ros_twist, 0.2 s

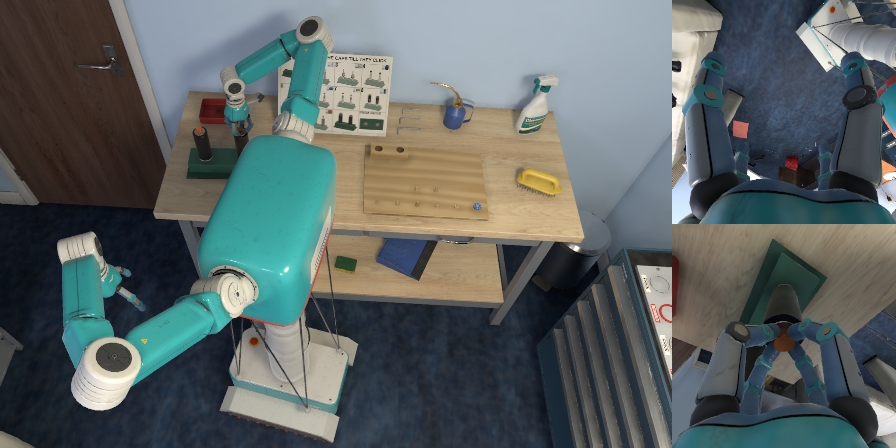R 288 -463 191, 0 0 -100, 0 100 0, 16, tips 0 -15 122, 14 0 120, 0 14 122, -15 0 121. L 291 308 391, 0 1 -100, 1 -100 -1, 126, tips 0 73 123, 73 0 123, 0 -73 123, -73 0 123. Base. Camera -327 734 1552, 12 -55 -83, -97 -26 3

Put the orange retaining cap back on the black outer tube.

right_twist: {linear: {x: -0.001, y: -0.001, z: 0.018}, angular: {x: 0.00, y: 0.00, z: 0.00}}
right_gripper: {position: 0.001}
right_thumb: {thumb_x: 0.000, thumb_y: 0.000, thumb_z: 0.000}
right_index: {index_x: 0.000, index_y: 0.000, index_z: 0.000}
right_middle: {middle_x: 0.000, middle_y: 0.000, middle_z: 0.000}
right_ring: {ring_x: 0.005, ring_y: 0.000, ring_z: -0.001}
left_twist: {linear: {x: 0.000, y: 0.000, z: 0.000}, angular: {x: 0.00, y: 0.00, z: 0.00}}
left_gripper: {position: 0.126}
left_thumb: {thumb_x: 0.000, thumb_y: 0.000, thumb_z: 0.000}
left_index: {index_x: 0.000, index_y: 0.000, index_z: 0.000}
left_middle: {middle_x: 0.000, middle_y: 0.000, middle_z: 0.000}
left_ring: {ring_x: 0.000, ring_y: 0.000, ring_z: 0.000}
cmd_vel: {linear: {x: 0.000, y: 0.000}, angular: {z: 0.00}}
